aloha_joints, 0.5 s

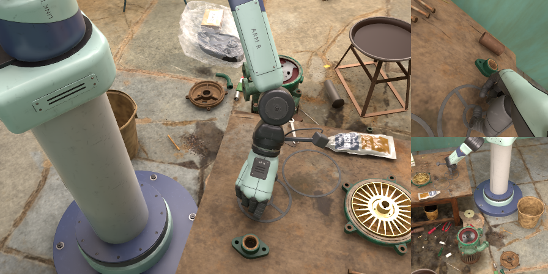R joints 3 101 -40 87 38 28 102, 259 -333 410, 0 0 -100, -84 -54 0, 8, tips 18 30 106, 18 64 108, 6 44 74, -10 40 66, -21 39 59. Camera -54 -648 1187, 32 55 -77, 82 -57 -6
[0.044, 1.767, -0.697, 1.515, 0.670, 0.497, 1.783, 0.09, 0.018, 0.030, 0.106, 0.018, 0.064, 0.108, 0.006, 0.044, 0.074, -0.010, 0.040, 0.066, -0.021, 0.039, 0.059]

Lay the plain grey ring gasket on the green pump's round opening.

[-0.028, 1.700, -0.684, 1.601, 0.622, 0.382, 1.677, 0.08, 0.018, 0.031, 0.106, 0.018, 0.062, 0.107, 0.006, 0.044, 0.073, -0.010, 0.040, 0.065, -0.021, 0.040, 0.059]
